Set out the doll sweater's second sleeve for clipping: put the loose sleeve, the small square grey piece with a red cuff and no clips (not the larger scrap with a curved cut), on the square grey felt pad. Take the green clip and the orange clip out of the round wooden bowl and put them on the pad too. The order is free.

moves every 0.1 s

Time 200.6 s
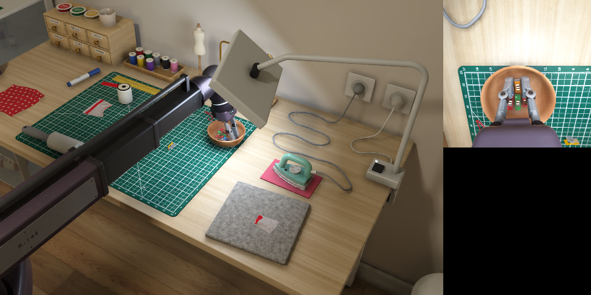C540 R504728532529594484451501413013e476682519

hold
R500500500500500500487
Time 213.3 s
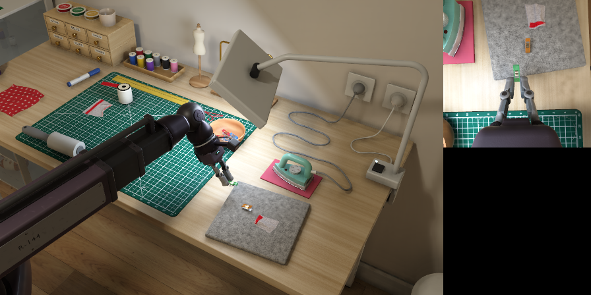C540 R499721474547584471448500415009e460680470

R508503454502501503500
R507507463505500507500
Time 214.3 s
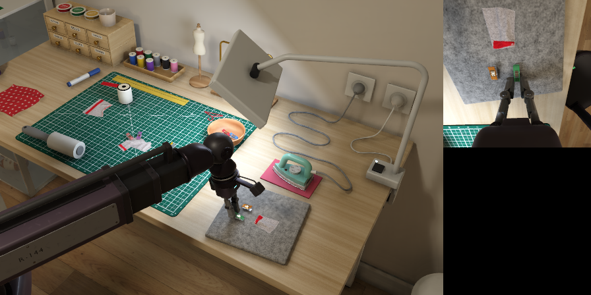C540 R503727455520597488448500415009e473680446

hold
R500500500500500500510
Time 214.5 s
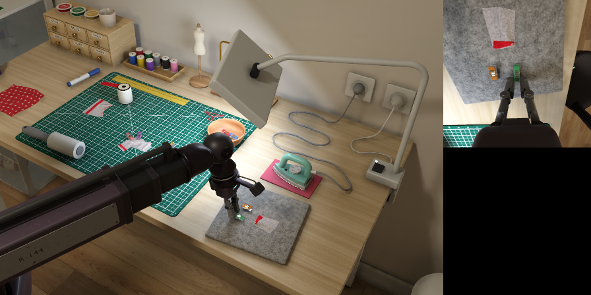C540 R503727455520597488448500415009e473680446

hold
hold
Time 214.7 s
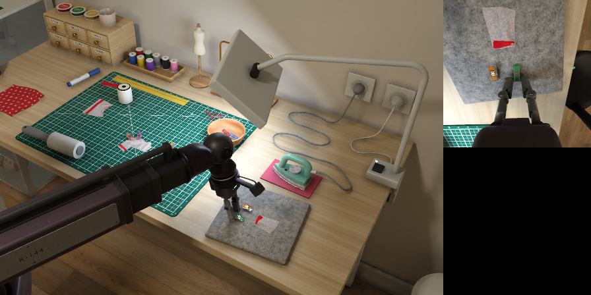C540 R503727455520597488448500415019e473680446

hold
R500499500499500499500
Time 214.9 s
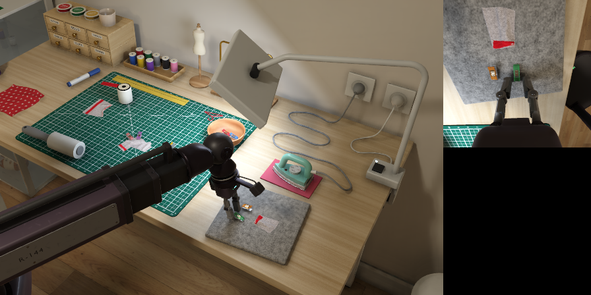C540 R503727455520597488448500415019e473680446

R500497501496500495500
R499494501493500490500
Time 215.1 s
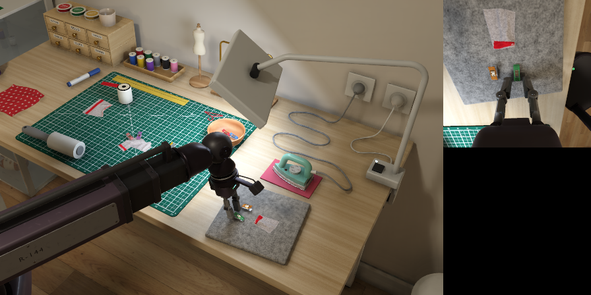C540 R503727455524596485448500415019e472680448

R498491501492500487500
R497488501492500485500
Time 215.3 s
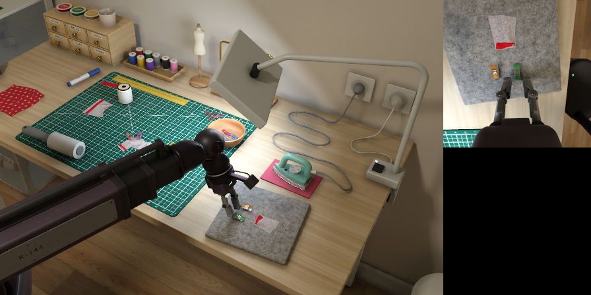C540 R503725456533592480448500415019e468680450

R493486502491500485500
R489485503491501486540
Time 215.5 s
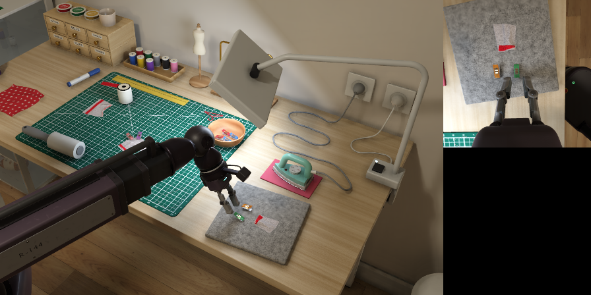C540 R501722456543586474448500415019e462680452

R482484504491500486540
R475483506491500487540
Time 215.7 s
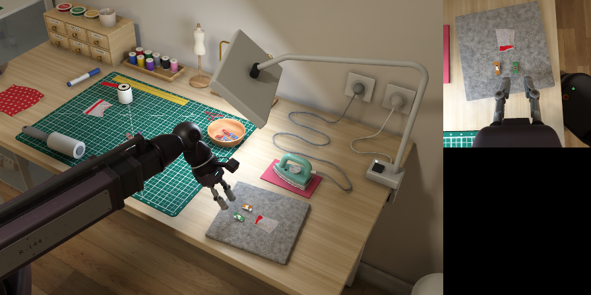C540 R498718457552579468447500415027e455680455

R467485507493500489540
R465488508495500491531
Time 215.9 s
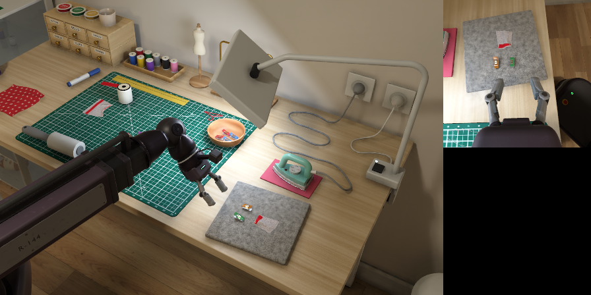C540 R491715459559572464447500415052e446680457

R471491506496500494500
R480494504497500496500
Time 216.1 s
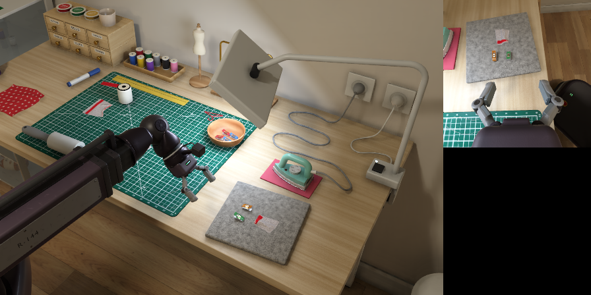C540 R484713460562568462448500415070e438680459

R491497502
hold
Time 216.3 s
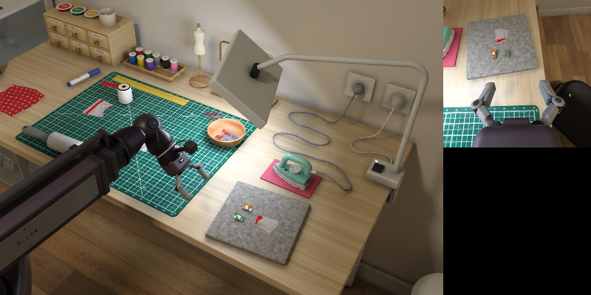C540 R481712460564566461448500415070e436680459

R500500500
hold
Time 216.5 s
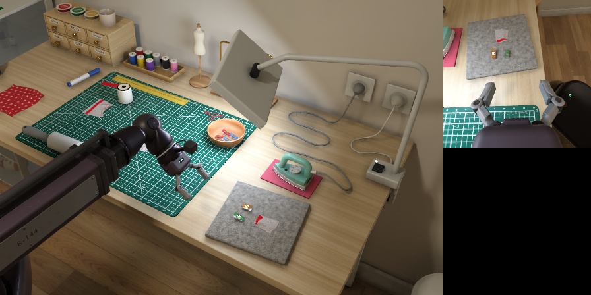C540 R481712460564566461448500415070e436680459

hold
hold
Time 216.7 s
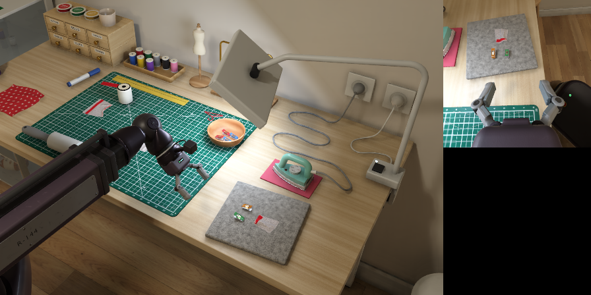C540 R481712460564566461448500415070e436680459

hold
hold
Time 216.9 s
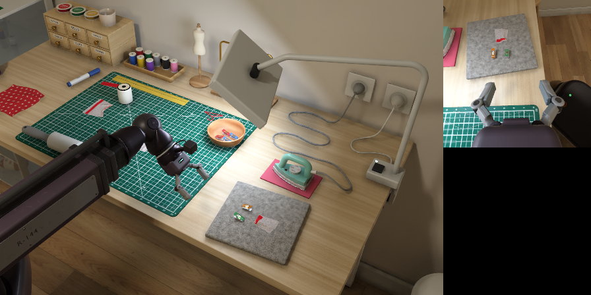C540 R481712460564566461448500415070e436680459

hold
hold
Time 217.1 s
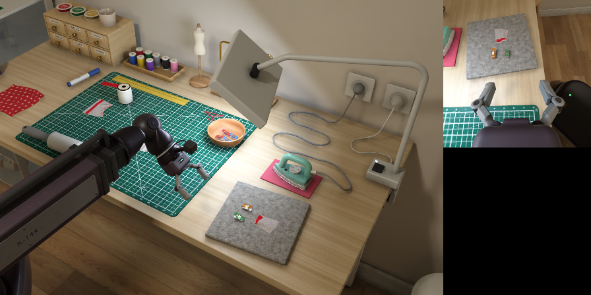C540 R481712460564566461448500415070e436680459

done
